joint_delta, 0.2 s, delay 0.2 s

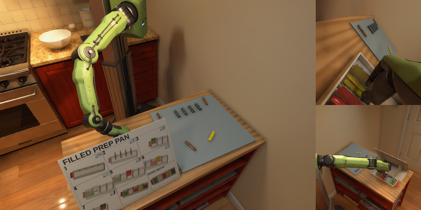R joints -54 82 54 51 36, 251 -654 51, 20 -22 -95, 72 70 -1, 4, tips 15 33 124, 16 61 125, 7 43 73, -10 40 66. Torso joints 761. Base. Camera 580 -1098 830, -23 68 -69, 95 31 -1

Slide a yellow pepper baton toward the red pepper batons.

R500498503496498499t500500500i500500500m500501501r500500500 T547
